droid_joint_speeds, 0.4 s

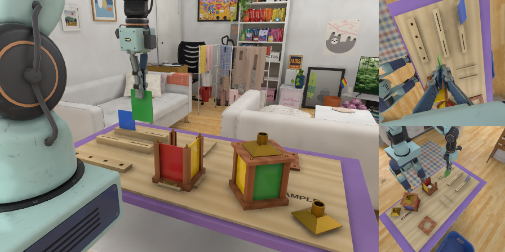R joints 2 24 23 102 -11 56 -66, 493 132 225, 0 1 -100, 100 1 0, 2. Torso joints 403. Base. Camera -166 -337 406, 85 40 -34, 42 -91 0

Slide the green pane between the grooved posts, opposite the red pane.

[0.45, -0.26, -0.06, 0.21, 0.13, 0.01, -0.55, 1.00, 0.000, 0.000, 0.000, 0.000]
